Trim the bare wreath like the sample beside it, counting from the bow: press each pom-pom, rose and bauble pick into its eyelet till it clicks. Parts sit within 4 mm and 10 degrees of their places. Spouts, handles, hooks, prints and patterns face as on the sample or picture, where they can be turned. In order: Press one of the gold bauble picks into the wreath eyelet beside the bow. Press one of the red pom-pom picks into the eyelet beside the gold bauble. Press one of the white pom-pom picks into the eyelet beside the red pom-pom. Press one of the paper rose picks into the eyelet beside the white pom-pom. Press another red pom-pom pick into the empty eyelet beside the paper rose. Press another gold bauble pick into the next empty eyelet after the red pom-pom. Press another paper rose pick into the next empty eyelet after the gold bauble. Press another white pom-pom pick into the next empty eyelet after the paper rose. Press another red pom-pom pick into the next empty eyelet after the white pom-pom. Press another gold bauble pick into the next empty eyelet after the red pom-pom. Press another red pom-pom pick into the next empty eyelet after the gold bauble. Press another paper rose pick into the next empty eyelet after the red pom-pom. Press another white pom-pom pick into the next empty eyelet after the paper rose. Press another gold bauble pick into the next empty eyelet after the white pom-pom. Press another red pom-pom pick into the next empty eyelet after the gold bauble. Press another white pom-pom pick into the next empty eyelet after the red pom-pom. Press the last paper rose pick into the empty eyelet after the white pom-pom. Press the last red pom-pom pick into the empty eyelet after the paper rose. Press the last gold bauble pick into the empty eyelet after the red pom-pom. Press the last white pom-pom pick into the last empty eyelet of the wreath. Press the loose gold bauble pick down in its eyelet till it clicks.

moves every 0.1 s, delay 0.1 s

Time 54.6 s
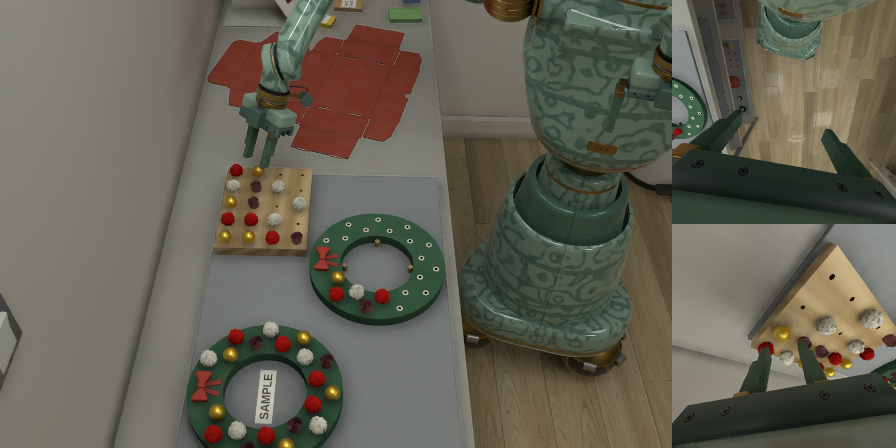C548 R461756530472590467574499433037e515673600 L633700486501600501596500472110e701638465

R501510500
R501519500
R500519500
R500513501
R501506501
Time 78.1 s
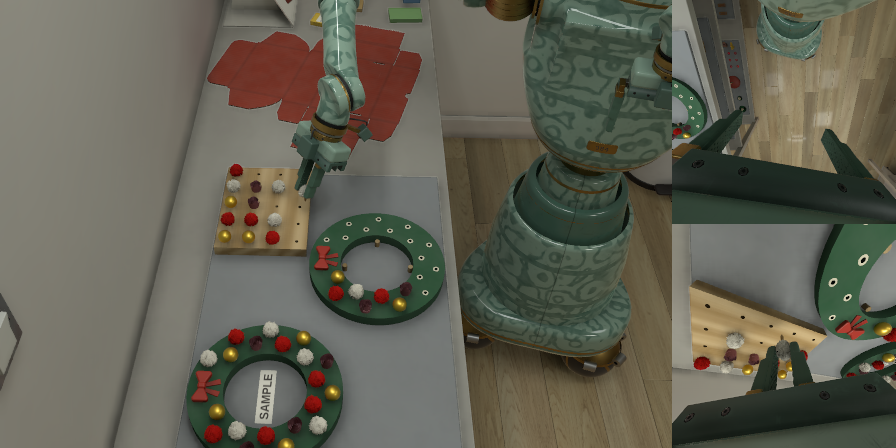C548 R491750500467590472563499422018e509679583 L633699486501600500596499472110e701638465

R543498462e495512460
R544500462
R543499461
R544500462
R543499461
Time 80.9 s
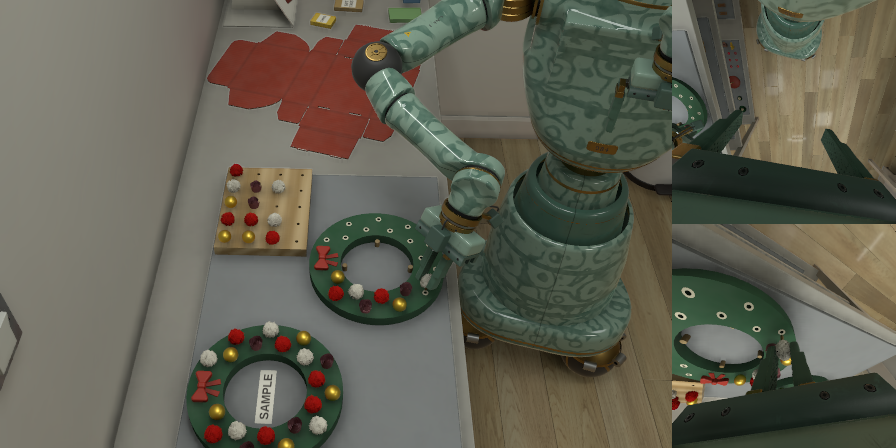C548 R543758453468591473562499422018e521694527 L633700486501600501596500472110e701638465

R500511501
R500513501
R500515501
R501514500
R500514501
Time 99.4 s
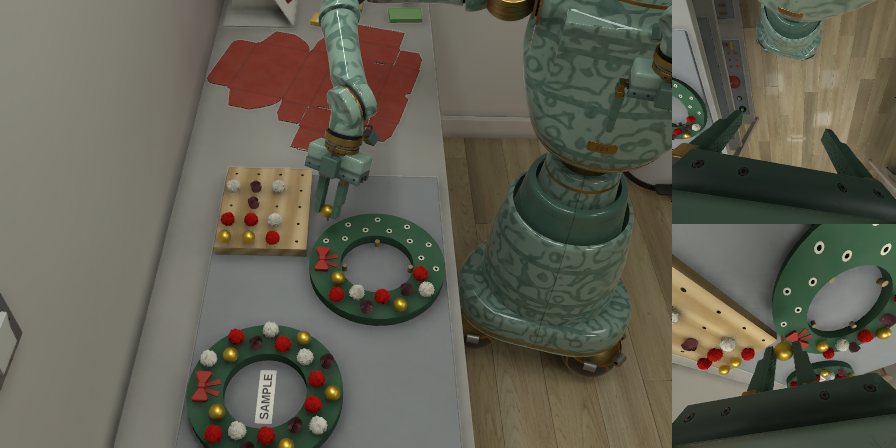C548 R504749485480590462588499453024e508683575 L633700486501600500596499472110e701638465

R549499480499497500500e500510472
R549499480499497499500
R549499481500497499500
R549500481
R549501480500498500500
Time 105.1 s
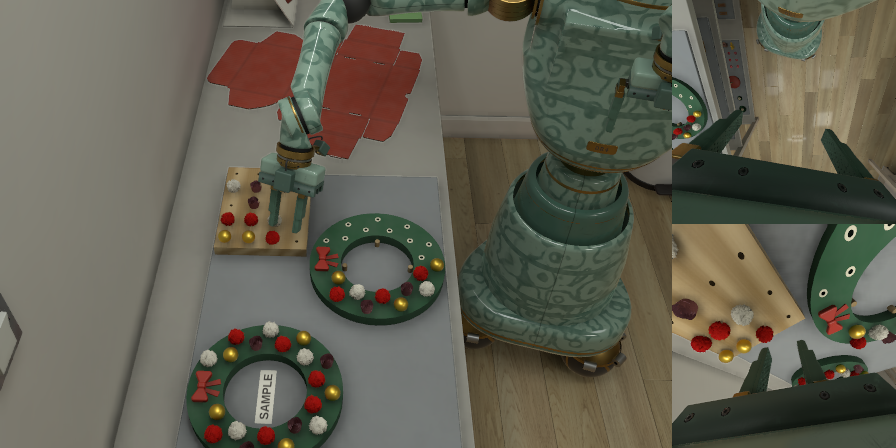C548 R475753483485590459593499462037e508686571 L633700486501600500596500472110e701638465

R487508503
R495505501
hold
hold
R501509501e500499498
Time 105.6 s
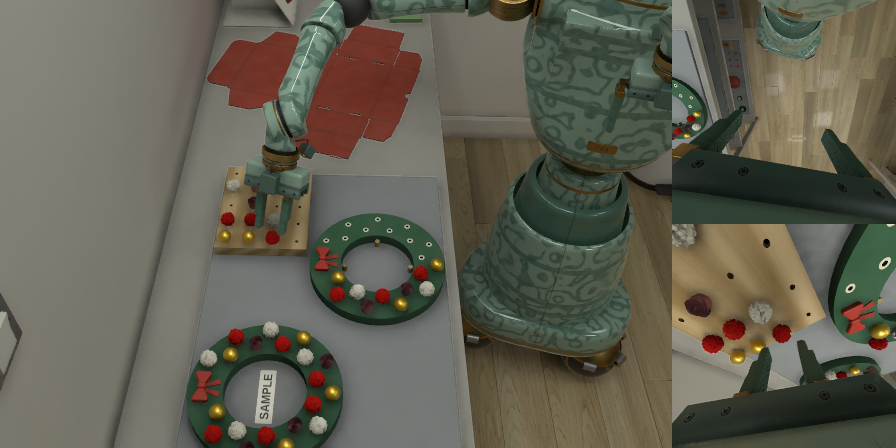C548 R472755483484590459593499462037e508687570 L633700486501600500596500472110e701638465

R500518501
R500518500
R500513501
R501507501
hold
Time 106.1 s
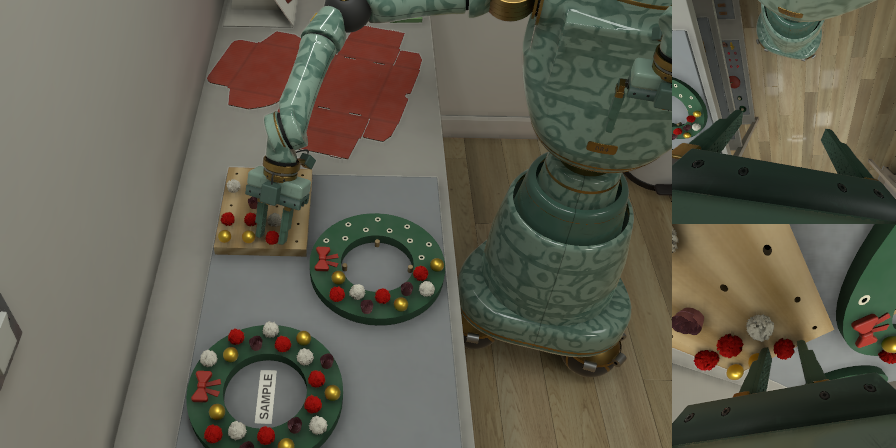C548 R472763483484590459593499462037e508689568 L633700486501600500596500472110e701638465

hold
R500499500500500500494
hold
R500499500500500500494
hold
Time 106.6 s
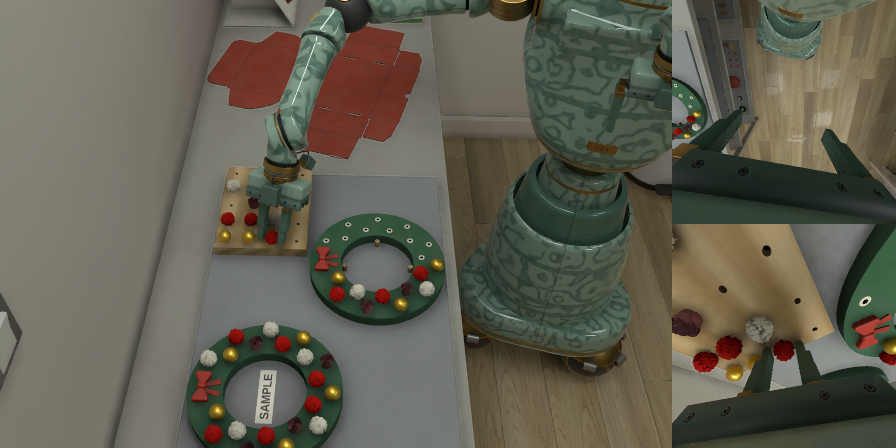C548 R472763483484590459593499462025e508689568 L633700486501600500596500472110e701638465

R501500501500500500494
hold
R500499501500500500494
R500493500
R500486500500500500494
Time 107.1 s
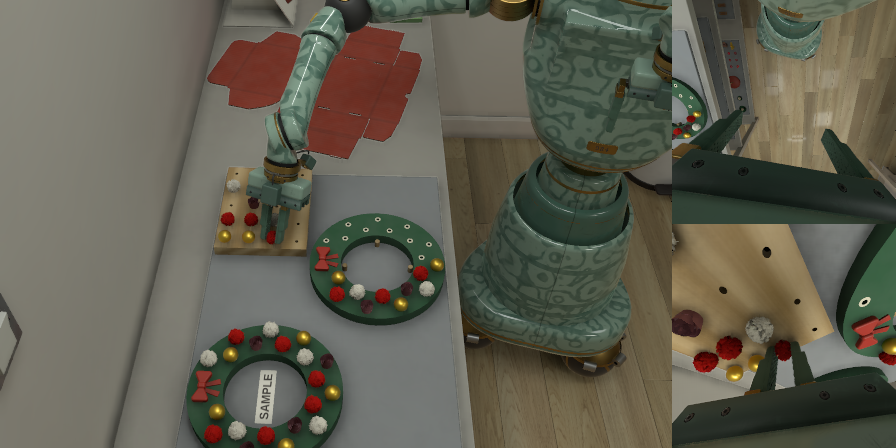C548 R472762483484590459593499462019e508688568 L633700486501600501596500472110e701638465

R503476499500497500500
R507470499500493500494
R521472497500492500500
R537479495500492500504
R547488494500492500500
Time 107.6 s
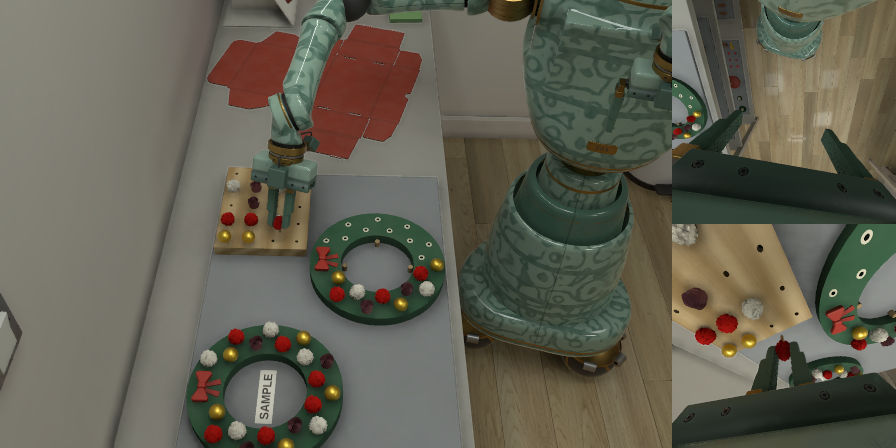C548 R480750482488590458596500472017e508684573 L633700486501600501596499472110e701638465

R550495493500491500500
R551499493500491499500
R552500493500491499500
R552500493500492499500
R551500493500492500500
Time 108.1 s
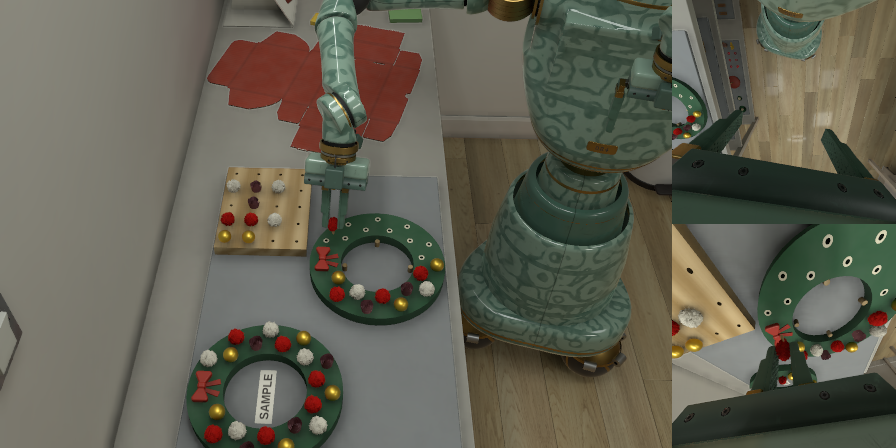C548 R507748478495590457599500487017e508684573 L633700486501600501596499472110e701638465

R550500493500492500500
R550500494500492499500
R551500493500492499500e500505484
R550501493500491500500
R542507495500491500500
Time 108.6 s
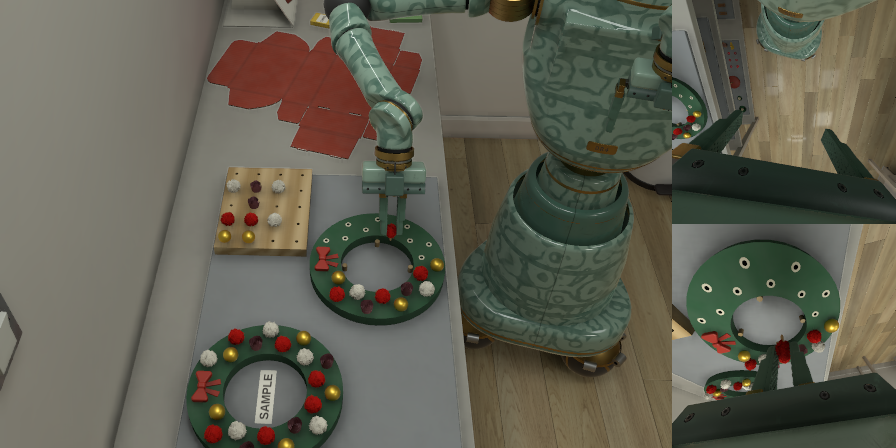C548 R534749475501590456600500502017e508687566 L633700486501600500596499472110e701638465

R533513496500492499500
R521515498500493500500
R510514499500495500500
R504508500
hold
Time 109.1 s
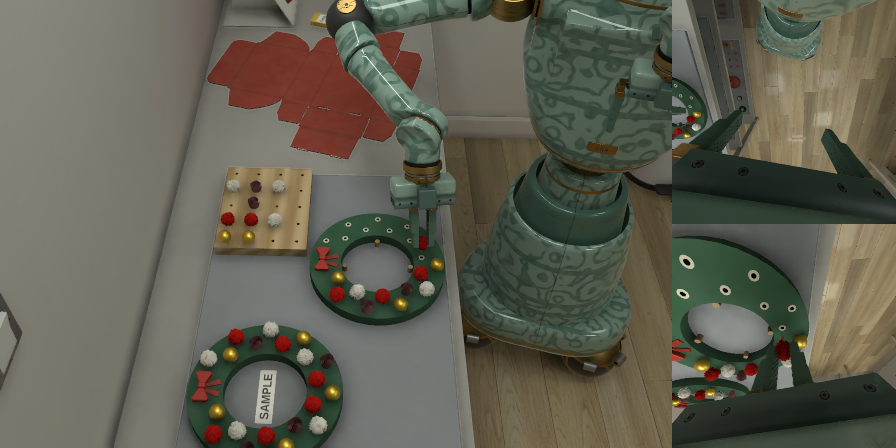C548 R544755473506590457599499512017e509691561 L633700486501600500596500472110e701638465

hold
hold
R500503501
R500507501
R501509501
R501509500
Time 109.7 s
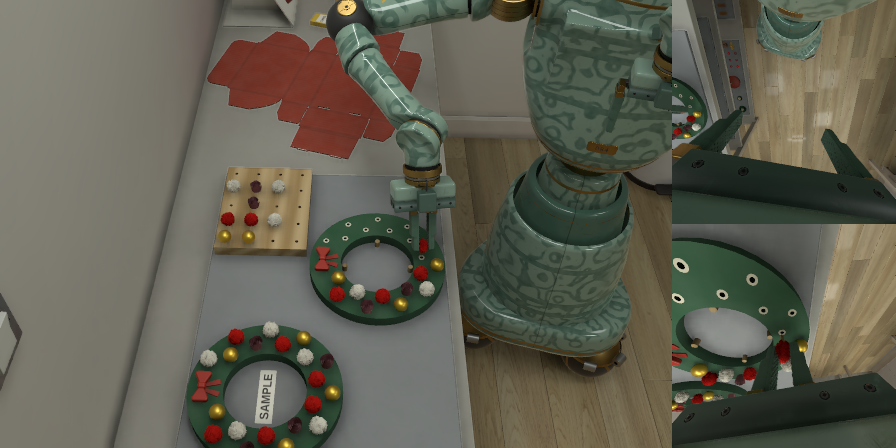C548 R544758474506590457599499512017e509692561 L633700486501600501596500472110e701638465

R500511500
R500514500
R500515501
R500514501
R500514501
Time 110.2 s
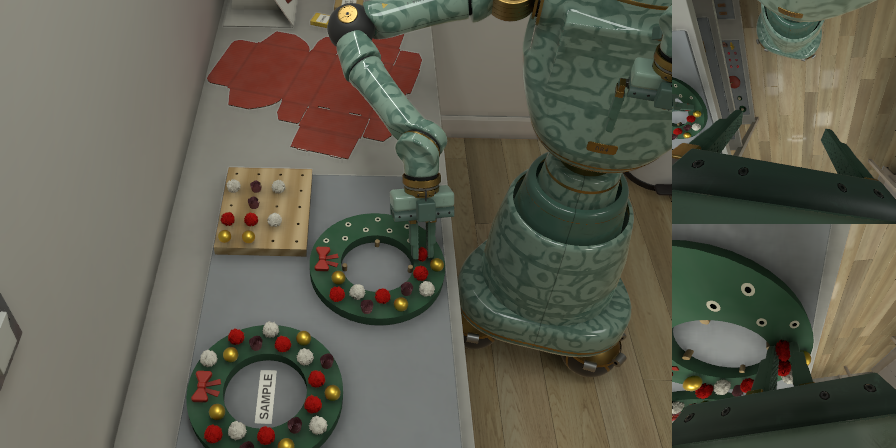C548 R544763473506590456599499512017e510695560 L633699487500600500596500472110e701638465

R500515501
R500506501
R500496501
R500494501
hold
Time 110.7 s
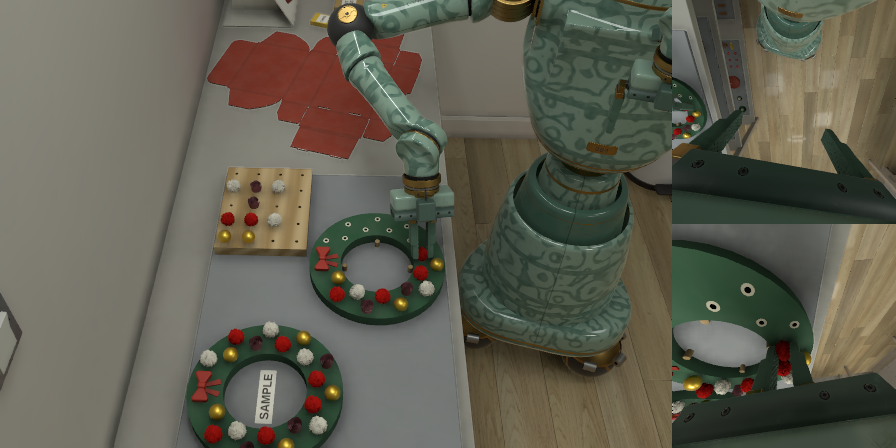C548 R544762473507590457599499512017e510694560 L633700486501600501596499472110e701638465

R500496501
hold
hold
R500500500
R500502500499500501512
R500502501
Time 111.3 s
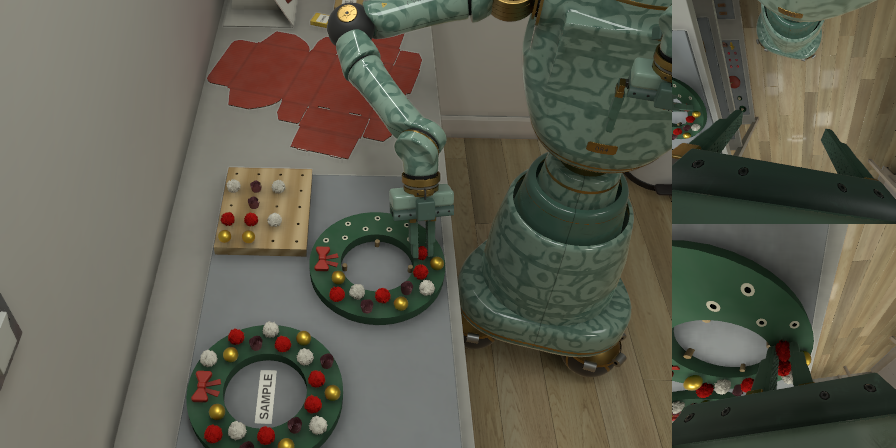C548 R544762473507590457599499512028e510694560 L633699486501600500596500472110e701638465

hold
hold
R500498500
R500491500
R499483501500500500508
R492477505500504500500
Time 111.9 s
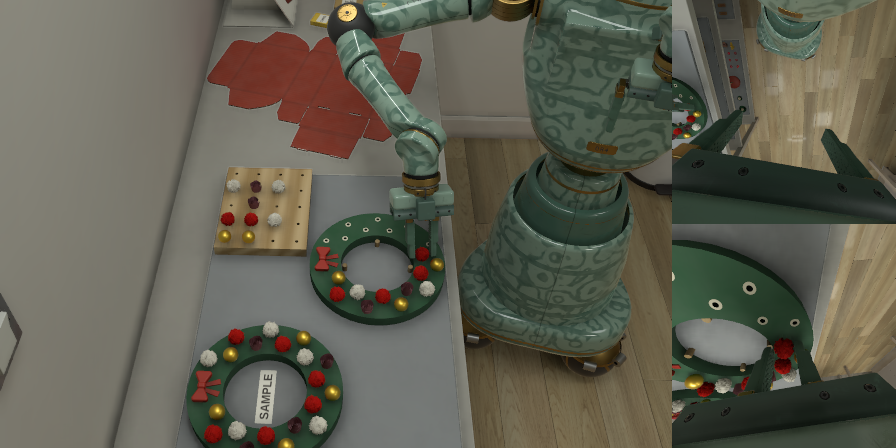C548 R544760473506590456599499513032e509693561 L633700486501600501596500472110e701638465

R482476510500509500500
R469483517500511500500
R459493523500511500500
R453498526500511500500
R452499527500511500500
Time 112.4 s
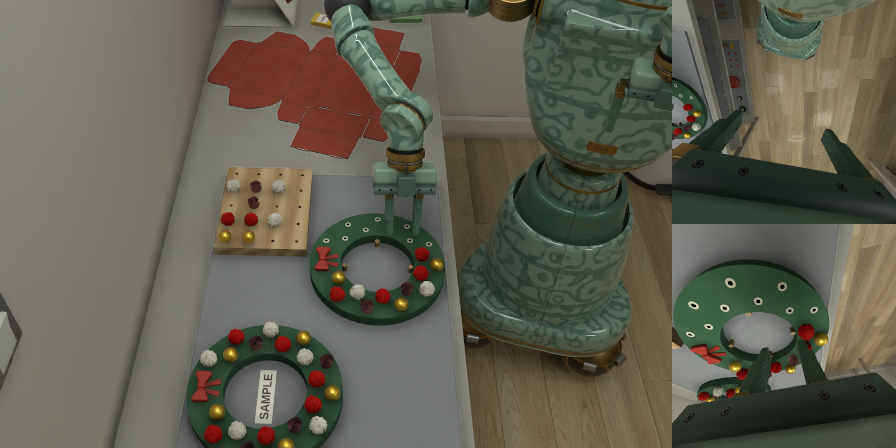C548 R529752481499590456600499496037e508685574 L633700486501600501596500472110e701638465

R452499526500511500500
R452500526501511500500
R452500526501511500500
R452499527500512500500
R453499527500511501500
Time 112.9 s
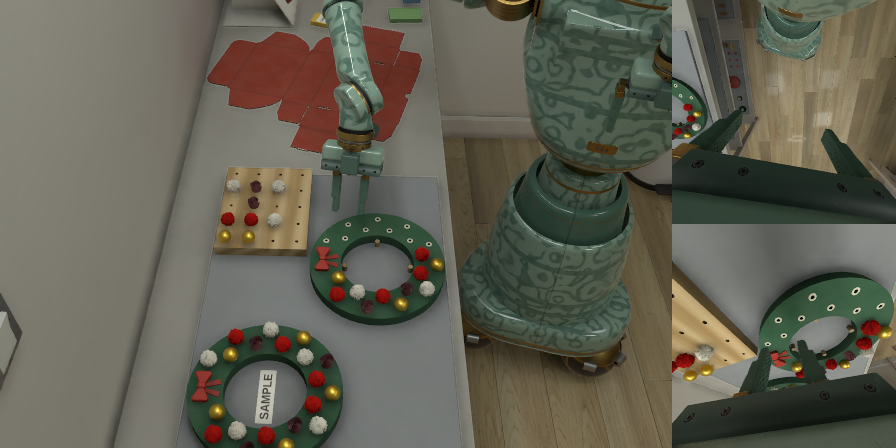C548 R504752495491590457597499477037e510676587 L633700486501600501596500472110e701638465

R453499527500511501500
R454500526500511500500
R453500526500511500500
R452500526500511500500e502499507
R455500525500511500500
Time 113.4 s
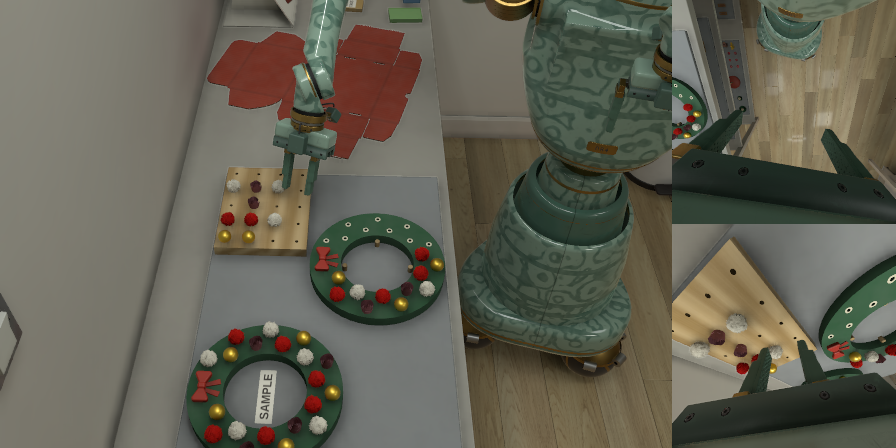C548 R479752509483590460590499457037e512672593 L633700486501600501596500472110e701638465

R460501522500512501500
R469506519501511501500
R479508512500509500500
R488508507500507500500
R495505503
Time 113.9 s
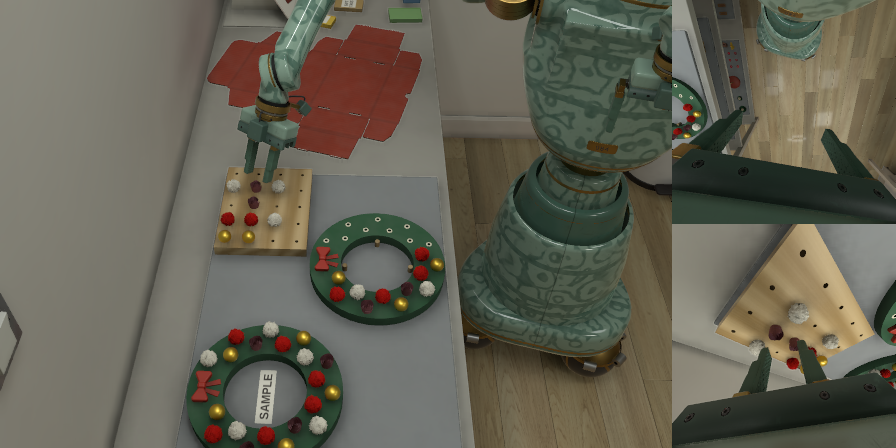C548 R462755518476590464581498441037e511673592 L633700486501600501596500472110e701638465

hold
hold
hold
R500509501
R500517501
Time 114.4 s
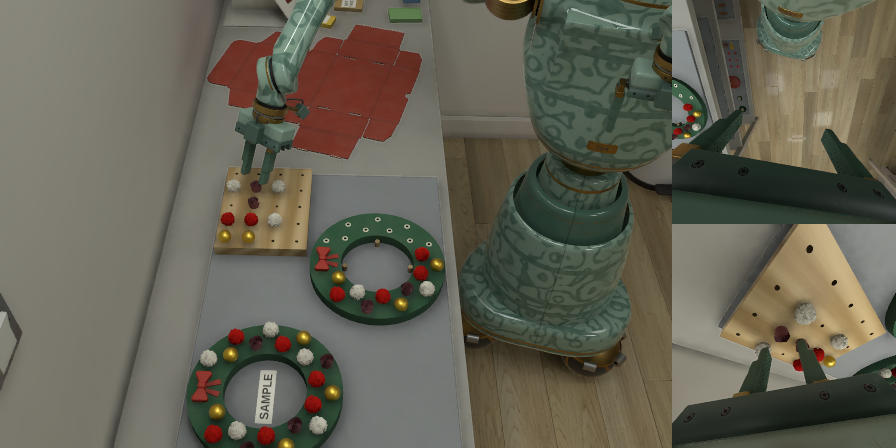C548 R461757519475590464580499440037e511674591 L633699486501600500596500472110e701638465

R500518500
R500513500
R500507501500501500500
R501502500
hold
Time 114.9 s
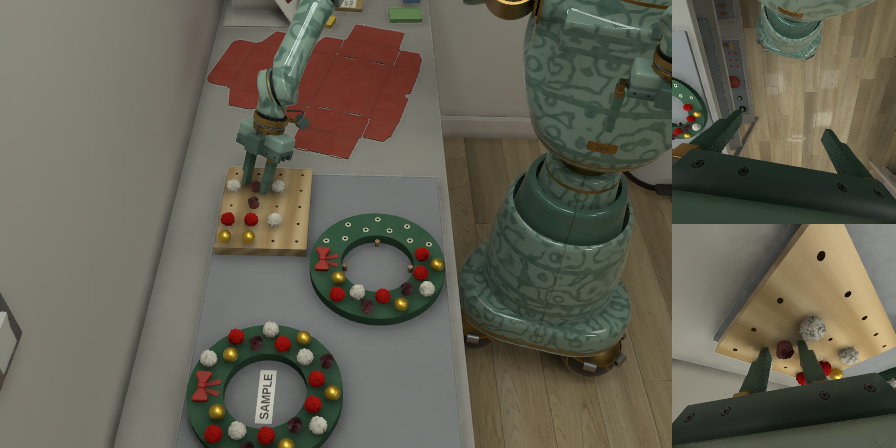C548 R461763519475590465579499439037e510676589 L633700486501600500596500472110e701638465

R501499500500500500494
hold
R500499501500500501494
hold
R500500500500500500494
